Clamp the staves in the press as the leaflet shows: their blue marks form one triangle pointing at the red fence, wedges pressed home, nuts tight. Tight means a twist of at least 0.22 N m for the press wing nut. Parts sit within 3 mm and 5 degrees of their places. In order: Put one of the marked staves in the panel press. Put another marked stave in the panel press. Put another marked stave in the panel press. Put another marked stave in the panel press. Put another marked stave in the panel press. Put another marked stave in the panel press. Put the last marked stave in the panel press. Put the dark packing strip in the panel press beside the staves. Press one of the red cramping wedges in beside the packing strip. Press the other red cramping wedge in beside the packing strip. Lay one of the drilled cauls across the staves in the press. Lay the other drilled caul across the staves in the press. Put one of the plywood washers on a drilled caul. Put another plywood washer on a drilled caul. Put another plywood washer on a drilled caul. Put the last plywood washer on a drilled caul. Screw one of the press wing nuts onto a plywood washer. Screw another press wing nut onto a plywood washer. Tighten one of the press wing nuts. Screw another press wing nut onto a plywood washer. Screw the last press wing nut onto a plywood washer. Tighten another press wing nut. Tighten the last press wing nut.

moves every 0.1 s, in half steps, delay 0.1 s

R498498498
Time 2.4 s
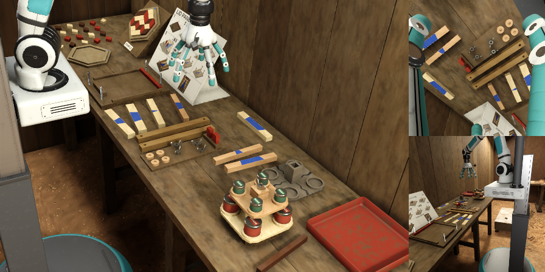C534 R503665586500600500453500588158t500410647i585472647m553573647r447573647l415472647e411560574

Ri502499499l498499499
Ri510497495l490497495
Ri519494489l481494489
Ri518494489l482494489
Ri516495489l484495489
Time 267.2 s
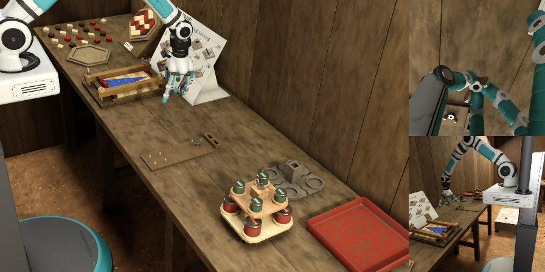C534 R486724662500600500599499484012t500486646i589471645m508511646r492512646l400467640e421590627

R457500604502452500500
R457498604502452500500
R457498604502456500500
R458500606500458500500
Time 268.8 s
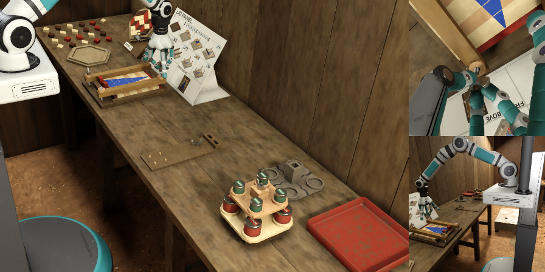C534 R465727715500600499586501551012t500486646i589471645m508511646r492512646l400467640e411601655

R500522500
R497516496
R497514496
R499510496m493492495r506489493l501500500
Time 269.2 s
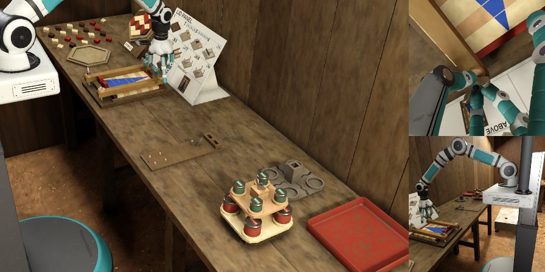C534 R465732716500600499586501551012t500486646i589471645m508511646r492512646l400467640e412605656

hold
hold
R496496499t500509495m495494496r505492495l502501501
R494492499t500503499m498498499r502497499l500500501
R495492505t500499500m501500500r501500500
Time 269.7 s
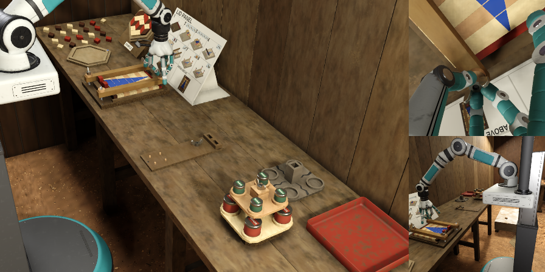C534 R465733716500600499586500551012t500486646i589471645m507511646r491512646l401468640e412606657

R494492511r500500499
R498492521t500499500m501500500
R505494526502500500500t500499500m501502500r500500499
R518496527t500497500m502503500r499502500
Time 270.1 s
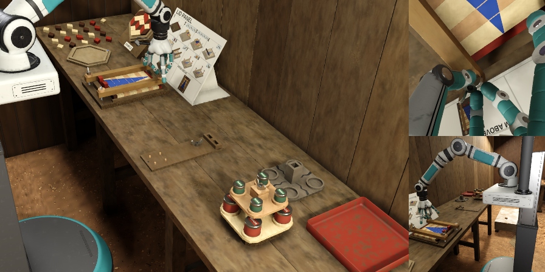C534 R464732718500600499586501551014t500484646i589471645m508511646r490513647l401468641e411607658

R532494528t500494499i508498496m505507500r496505500l495499497
R545494514t500490498i513496493m507509500r495508500l493498495
R550496496t500488498i513496492m508511500r493509500l491497492
R543496469t500490498i513496491
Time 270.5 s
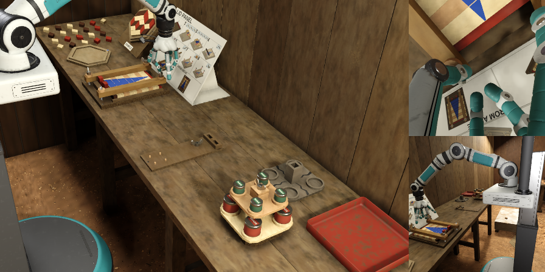C534 R472732724500600500586500551033t500472647i598468640m513518646r487518646l397467638e415615659

R523496451i511496491l493498494
R487496445r499502500
R457498456t500499500i506498495l494498495
R444502493t500498502
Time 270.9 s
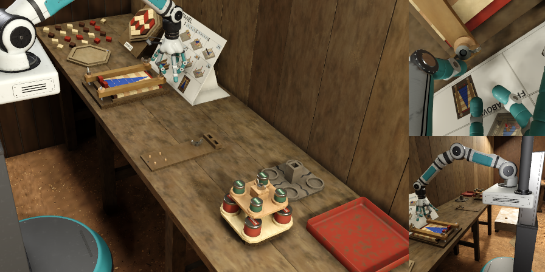C534 R475731717500600500586500551045t500468644i609464632m517524646r482523646l392465634e416611656

R449502530l497499496
R484500552t500499502l498499498
R520498551t500500502l498499498
R549498519t500502501
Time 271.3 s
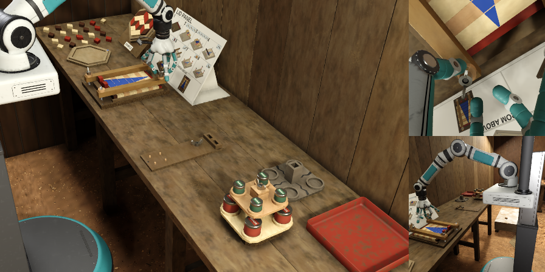C534 R467732721500600500586500551047t500465646i613463629m518524646r483524646l389464630e412609658

R556498485t500504500
R534498453t500506499
R503498434t500506499
R466498450
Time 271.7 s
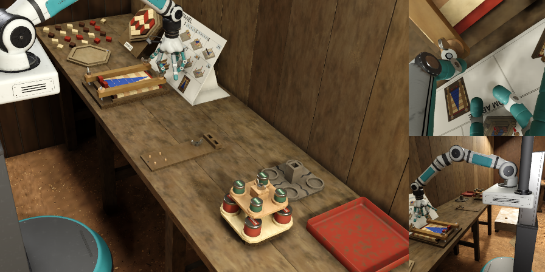C534 R476732719500600500586500551044t500469647i613463629m518524646r483524646l387463629e416612656

R443500479
R447500521
R471500549t500496501
R510500551t500496501
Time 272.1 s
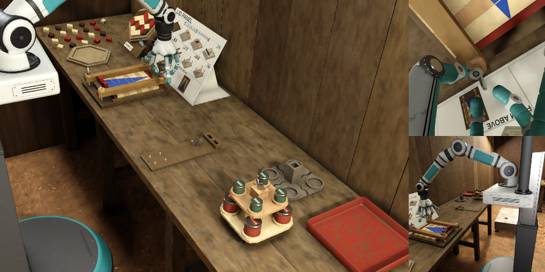C534 R467732718500600500586500551043t500471646i613463629m518524646r483524646l387463629e412609658

R543500534
R556498495
R545498461
R509498441t500504499
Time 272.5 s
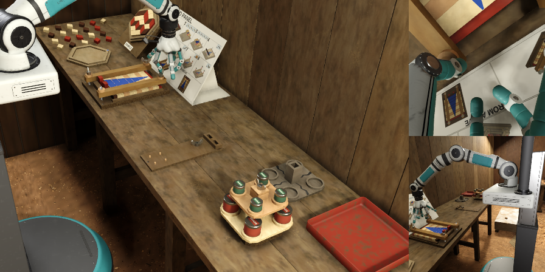C534 R474733724500600499586501551046t500466648i613463629m518524646r483524646l387463629e415616659

R472498442
R448498472
R441500510
R465500541t500496501
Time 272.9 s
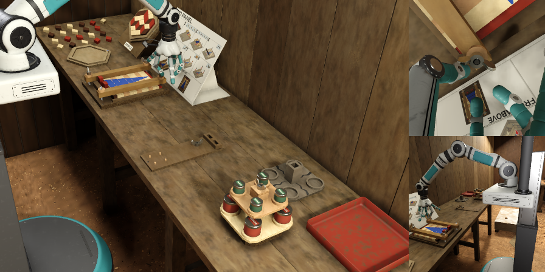C534 R471732715500600500586500551042t500473646i613463629m518524646r483524646l387463629e415608656

R501500555
R536500538
R554498508
R547496468
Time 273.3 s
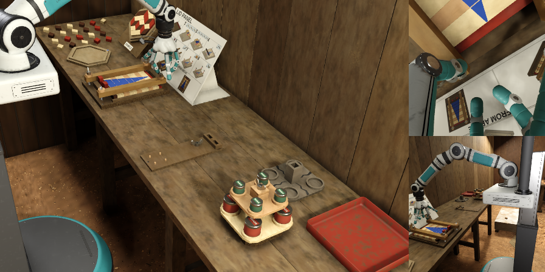C534 R470733724500600499586500551046t500467647i613463629m518524646r483524646l387463629e414614660

R524496444t500504499
R491498443t500504499
R467498458
R458500482
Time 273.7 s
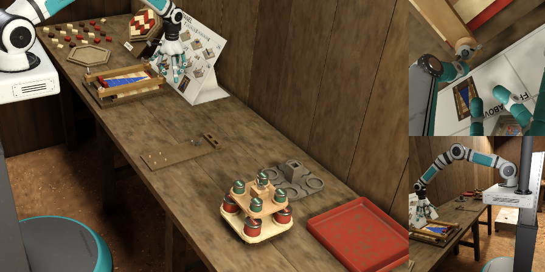C534 R475733716500600500586500551042t500472646i613463629m518524646r483524646l387463629e416611656

R461500499t500497501
R474500511t500496501
R484498513
Rt500496501
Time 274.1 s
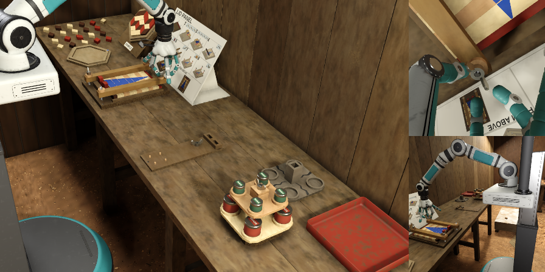C534 R468733715500600500586500551042t500472646i613463629m518524646r483524646l387463629e414607656

R496496501t500497501
hold
hold
R505494493t500501500m500499500r501499500
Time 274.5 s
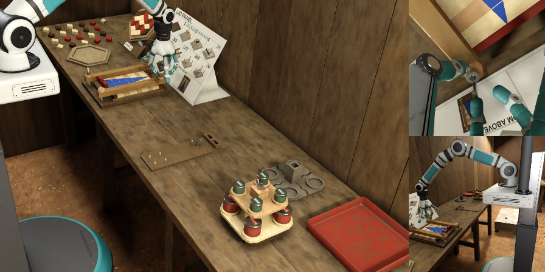C534 R467733716500600500586500551045t500468647i613463629m518524646r483524646l387463629e413607657

R508490490t500505500m498497500r503497500
R506482491
R503474493t500506499m497497500r503496500
R499468496t500506499m497497500r502496500
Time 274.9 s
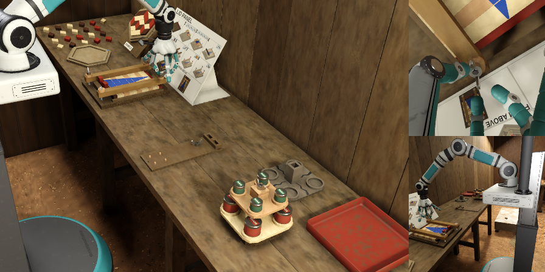C534 R469730715500600500586500551038t500473647i613463629m516522646r485521646l387463629e413606656

R499468494t500505500m498497500r502496500
R504480479500506500500t500501500m499498500r500499500
R512494455500514500500t500503499i499500501m498497499r502497499l501500501
R521504429500524500500t500501500i499500500m500499500r501499500l501500500
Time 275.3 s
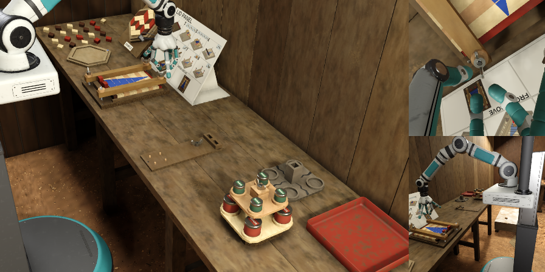C534 R469726713500600500587500549030t500477646i613463629m514519646r487518646l387463629e412602654

R525506409500534500500t500501500
R527508397500542500500t500505498i497501502m497496498r503496498l502501501
R527508397500548500500t500500501i501500499m500500501r500501500l498499498
R527508397500552500500t500501500m499500500r501499500l496499496
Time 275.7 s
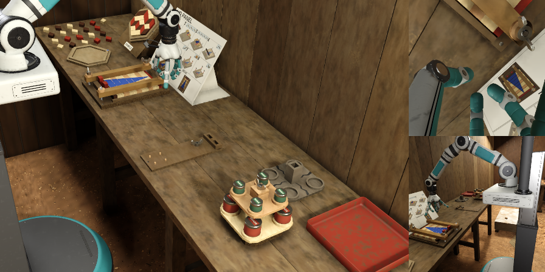C534 R475728693500600500597500523023t500481645i611464630m512517645r489516645l392465633e416597646

R527506399500554500500t500497501i501500499m500501501r499502501l494498494
R527506401500556500500i501500500r499501501l496499496
R526506403500558500500
R526508403500560500500
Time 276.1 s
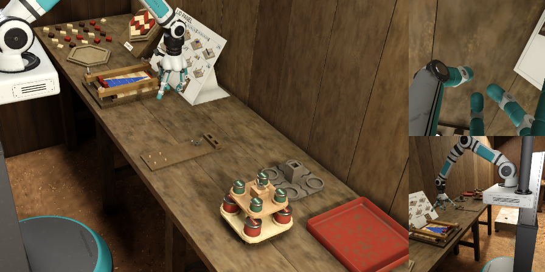C534 R481729672500600501598500482026t500479646i613464629m512518646r488517646l391464632e420594636

R526508403498560500500
R525508401498558500500
R525506401500558498500
R525506401500556498500
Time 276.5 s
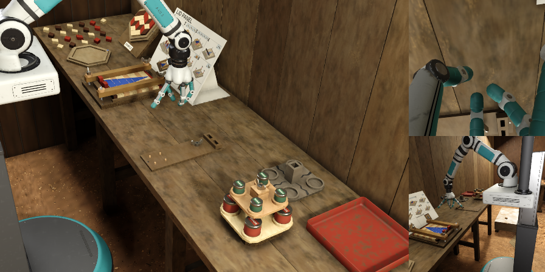C534 R487732651500600500581500441027t500478646i613464630m512518646r488517647l391464632e424592626

R525508401500554500500
R527508399500552500500
R529508399498550500500
R527508401498544500500
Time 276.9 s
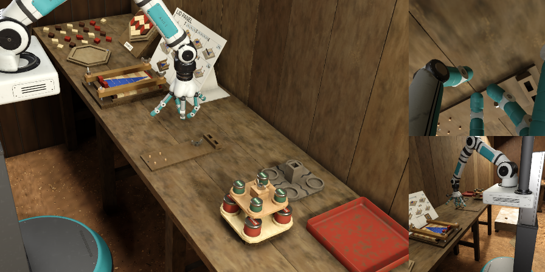C534 R493734630500600501551501414027t500478646i613464630m512518646r488517647l391464632e428593616

R524508406500538500500
R518506425500526498500
R512502447498516498500
R505500475
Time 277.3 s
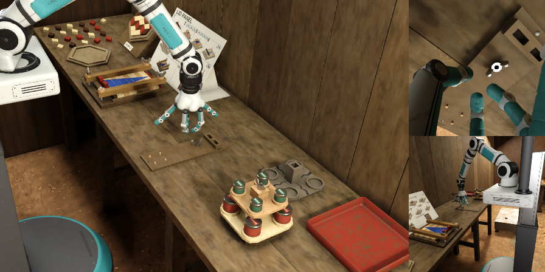C534 R498735612500600501529500404027t500478646i613464630m512518646r488517647l391464632e431595606

R500498492500502500500
hold
hold
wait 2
R498498500
